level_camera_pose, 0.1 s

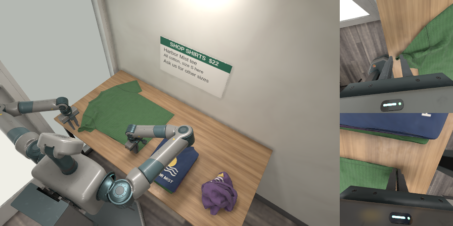R -194 1289 678, 0 100 0, -57 0 -82, 5. L -661 1253 856, 0 100 0, 59 0 80, 26. Base. Camera 1319, 3 78 63, 100 -4 0
R452822419500600500443500418005 L335813464500600500559500580026 B500500500

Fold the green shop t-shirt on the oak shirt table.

R452822419500600500443500418006 L336817462500600500558500582026
